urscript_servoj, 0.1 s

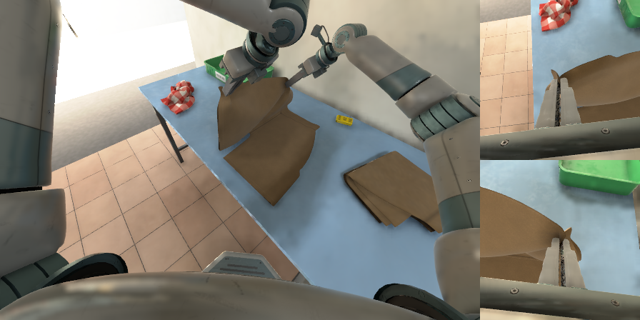R joints 84 31 -70 70 85 -65 -10, 855 -151 176, 45 46 -77, 71 -70 0, 4. L joints 125 11 -107 108 92 -100 135, 595 83 276, 45 46 -76, 72 -70 0, 3. Torso joints 615. Base. Head 5 52. Camera 131 5 533, 61 6 -79, 9 -100 0
servoj([1.4672, 0.5494, -1.2209, 1.2270, 1.4876, -1.1268, -0.1704]) # right
rq_move(246) # right
servoj([2.1731, 0.1875, -1.8740, 1.8833, 1.5988, -1.7496, 2.3519]) # left
rq_move(248) # left
set_torso([0.615])
set_base([0.000, 0.000, 0.0000])
set_head([0.0885, 0.9092])

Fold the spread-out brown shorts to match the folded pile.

servoj([1.4424, 0.5895, -1.2195, 1.2807, 1.4824, -1.1149, -0.1590]) # right
rq_move(251) # right
servoj([2.1743, 0.1360, -1.8933, 1.9119, 1.6243, -1.7229, 2.4306]) # left
rq_move(254) # left
set_base([0.000, 0.000, -0.0004])
